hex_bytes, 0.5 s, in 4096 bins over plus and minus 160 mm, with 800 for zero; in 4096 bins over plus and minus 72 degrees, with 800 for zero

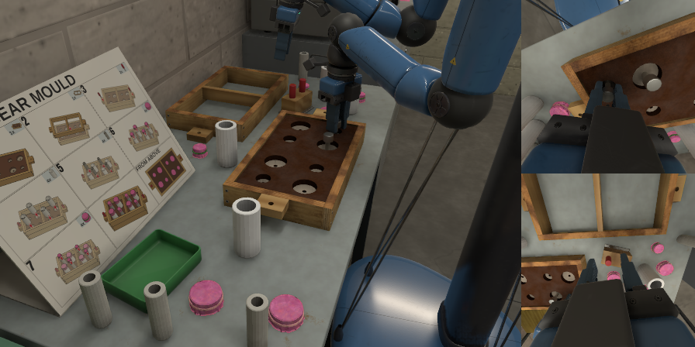R 58 380 1160, -15 99 4, 24 0 97, 44. L 184 489 950, 0 100 0, -77 0 -63, 22. Base. Camera 555, 0 55 83, 100 0 0

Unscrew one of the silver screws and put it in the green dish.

8008008008008008008728008077F78007FF507FF8800800800
